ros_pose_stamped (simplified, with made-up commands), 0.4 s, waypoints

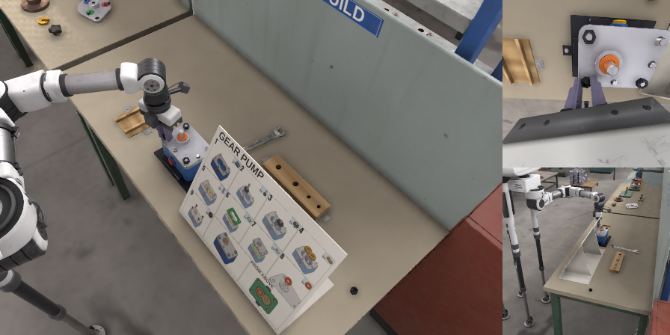R 663 191 104, 0 0 -100, 28 -96 0, 16. Base. Camera 372 -506 998, 38 42 -82, 77 -63 3
pose: {position: {x: 0.6627, y: 0.1912, z: 0.1041}, orientation: {x: 0.990, y: 0.143, z: 0.000, w: 0.002}}
gripper: {position: 0.0163}
base: {forward: 0.0000, left: 0.0000, turn_left: 0.000}

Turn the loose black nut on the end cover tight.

pose: {position: {x: 0.6629, y: 0.1912, z: 0.1047}, orientation: {x: 0.953, y: -0.304, z: 0.001, w: 0.004}}
gripper: {position: 0.0121}
base: {forward: -0.0004, left: 0.0006, turn_left: 0.000}
